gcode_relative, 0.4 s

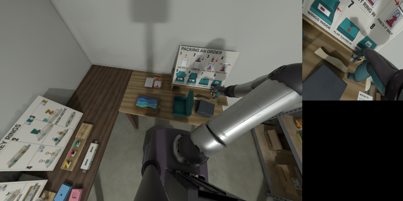R 522 -266 915, -8 1 -100, 100 -2 -8, 39, tips 15 20 124, 24 74 125, 7 74 125, -10 40 66, -22 39 59. Base. Camera 6 164 1632, 47 8 -88, 18 -98 0

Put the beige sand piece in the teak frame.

G91 G1 X3.6 Y-6.9 Z-44.3 A0.0 B0.0 C-2.7 S38.8
